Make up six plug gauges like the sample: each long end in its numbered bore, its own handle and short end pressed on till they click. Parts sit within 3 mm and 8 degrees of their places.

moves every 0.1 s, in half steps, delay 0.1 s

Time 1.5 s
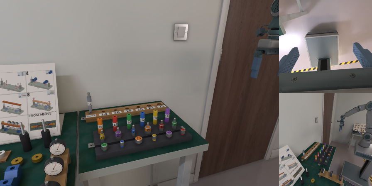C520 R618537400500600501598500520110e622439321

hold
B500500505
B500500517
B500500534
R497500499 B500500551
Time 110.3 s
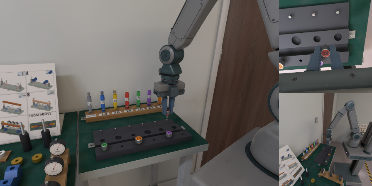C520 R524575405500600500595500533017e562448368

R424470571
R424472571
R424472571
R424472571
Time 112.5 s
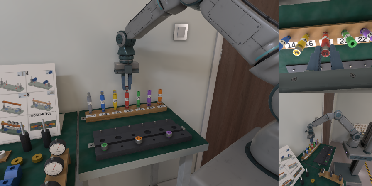C520 R483566442499600500595500533017e542471387

R500524500
R502526499
R502518499
R500504500
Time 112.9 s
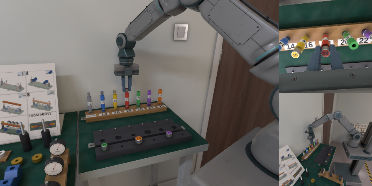C520 R483568442499600501595501533017e541472388

hold
hold
R500502500500500500522
hold
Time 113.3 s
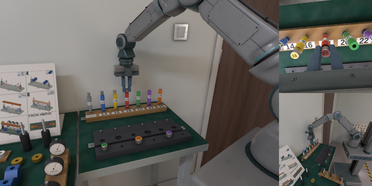C520 R483568442500600500595500533017e541472388

hold
hold
R500494500
R500476500
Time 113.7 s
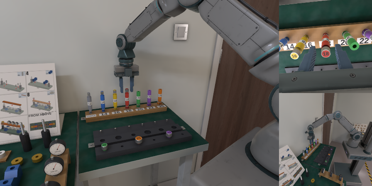C520 R483568442500600500595500533039e541472388

R499458494500500500504
R493462461
R487482421
R483504396
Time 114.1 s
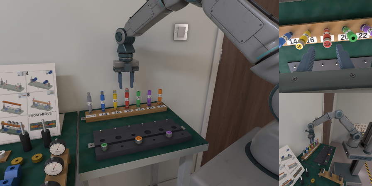C520 R482562435500600500595500533043e542466382

R483516394
R484522396
R483524396
R483524396
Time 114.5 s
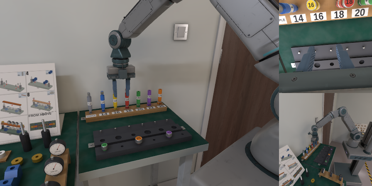C520 R478566414500600500595500533043e541460373

R483526396e489488465
R484528398
R484528398
R484530398
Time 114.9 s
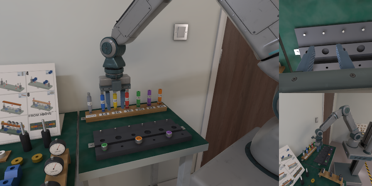C520 R475572393500600500595500533043e538458365

R484530398
R484534398
R484534403
R486534415
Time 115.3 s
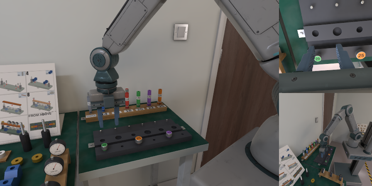C520 R471578372500600500595500533043e533458357

R489532436
R495528464
R498522488
R500512500
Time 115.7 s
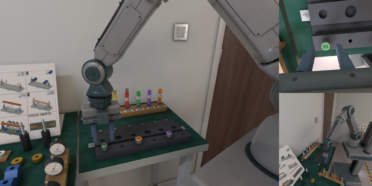C520 R470584363500600500595500532043e528461354

hold
hold
hold
R500516500
R501530497
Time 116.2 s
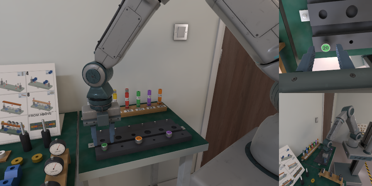C520 R470585364499600500595501533043e528461354

R501532497
R500520500
hold
hold
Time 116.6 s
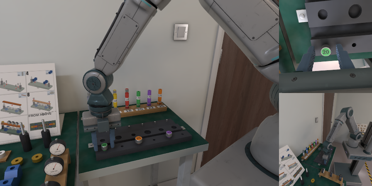C520 R470590363500600500595500533043e525464355

hold
R500500500500500500460
R500500500500500500460
R500500500500500500472
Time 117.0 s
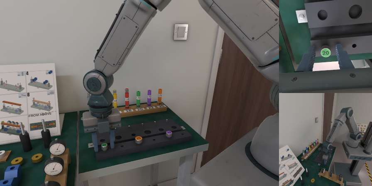C520 R470591363500600500595500533019e525464355

hold
R500484500
R500460500
R507444521
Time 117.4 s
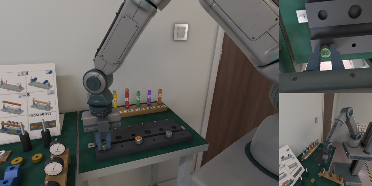C520 R470587363500600500595500533019e527462354

R520446560
R531456594
R535462608
R537466607
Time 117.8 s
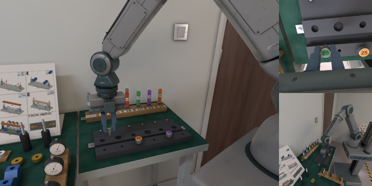C520 R475578379499600500595501533019e535458360

R535468608
R536470610
R536472610
R536472610
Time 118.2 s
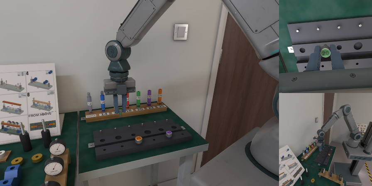C520 R482571401500600500595500533019e542457368

R535472608
R535472608
R536472610e527514549
R536474610
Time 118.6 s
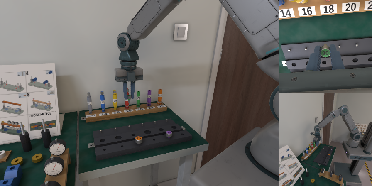C520 R489566423500600500595500533019e547459377

R536476610
R533480602
R529488586
R520500561
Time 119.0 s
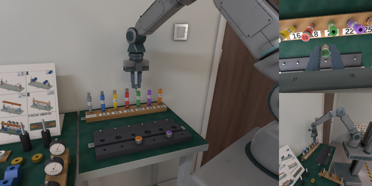C520 R496562443500600500595500533019e550464386

R510510528
R502514508
R499508498
hold
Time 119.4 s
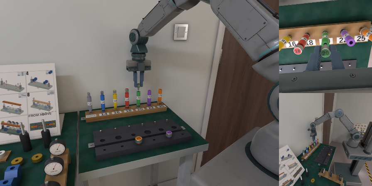C520 R497564447500600500595500533019e550466388

hold
hold
R500502500
R502506499
R502512499
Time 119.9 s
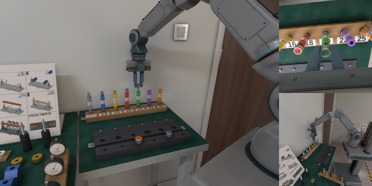C520 R497564447500600500595500533019e550466388

R500518500
R500520500
R500522500
R500524500
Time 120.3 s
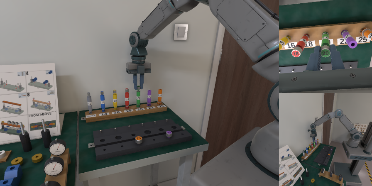C520 R497567447500600501595500533019e550467389

R499526498
R499518498
R502504499
R502502499
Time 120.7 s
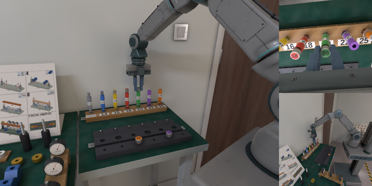C520 R497568447500600501595500533019e549468389

hold
hold
R500502500500500500522
hold
hold
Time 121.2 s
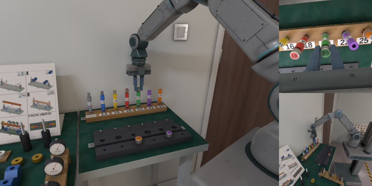C520 R497568447500600500595500533036e549468389

hold
R500486500
R500464500
R510458479500500500504
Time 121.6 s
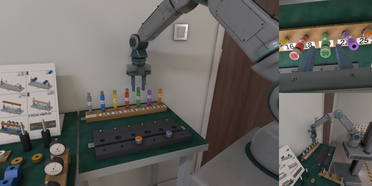C520 R497567447500600500595500533041e550467389

R527474443
R538498413
R544512401
R545524400
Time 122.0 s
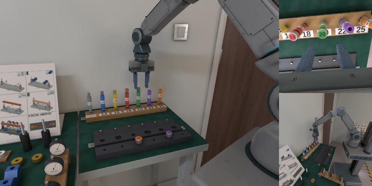C520 R503563435499600501595500533045e555457379

R547528404
R547530404
R544530403
R544532403
